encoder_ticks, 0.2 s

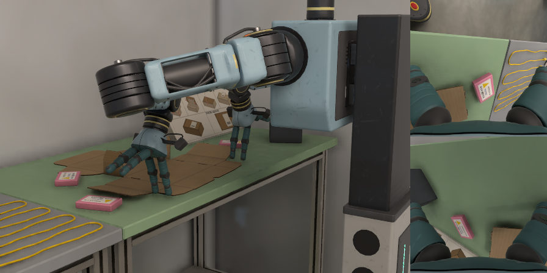R joints 65 58 -82 124 58 -111 -28, 380 -296 48, 1 -48 -88, -3 88 -48, 112, tips 19 -94 113, 19 95 112, -19 93 114, -19 -94 113. L joints 75 56 -94 126 65 -109 -17, 359 276 47, -2 48 -88, -3 88 48, 112, tips 19 94 113, 19 -95 113, -19 -93 114, -19 95 113. Torso joints 734. Base. Camera -431 1225 417, 53 -82 -20, -84 -54 0
2784,2710,1111,3454,2709,783,1724,112,19,-94,113,19,95,112,-19,93,114,-19,-94,113,2896,2684,979,3483,2784,808,1855,112,19,94,113,19,-95,113,-19,-93,114,-19,95,113,734,0,0,2048

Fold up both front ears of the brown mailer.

2774,2701,1102,3442,2692,795,1721,112,19,-94,113,19,95,112,-19,95,112,-19,-94,113,2882,2674,971,3478,2772,814,1871,112,19,94,113,19,-95,112,-19,-95,112,-19,94,113,734,0,0,2048
